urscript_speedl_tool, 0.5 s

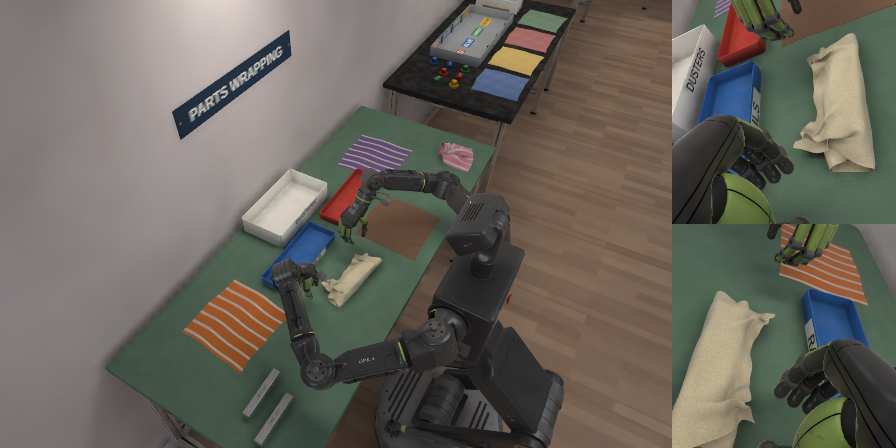R 59 1295 1152, 15 98 -10, -83 7 -55, 38, tips 15 20 124, 21 73 126, 4 73 126, -12 74 122, -28 75 110. L -94 1297 928, 15 98 -9, -21 -6 -98, 38, tips 15 -20 124, 21 -73 125, 4 -73 125, -12 -74 121, -27 -76 109. Base. Camera 1407, -1 73 69, 100 1 0

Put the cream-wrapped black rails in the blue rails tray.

speedl(in_tool([0.036, 0.035, 0.005, -0.05, -0.06, 0.42]), a=5) # right
rq_move(20) # right
set_thumb([0.000, -0.046, 0.000]) # right
set_index([0.000, 0.045, 0.000]) # right
set_middle([0.000, 0.045, 0.000]) # right
set_ring([0.000, 0.043, 0.000]) # right
set_little([0.000, 0.039, -0.008]) # right
speedl(in_tool([-0.003, 0.026, -0.006, 0.05, -0.07, -0.21]), a=5) # left
rq_move(153) # left
set_thumb([0.000, 0.000, 0.000]) # left
set_index([0.000, 0.000, 0.000]) # left
set_middle([0.000, 0.000, 0.000]) # left
set_ring([0.000, 0.000, 0.000]) # left
set_little([0.000, 0.000, 0.000]) # left
set_base([0.000, 0.000, 0.000])
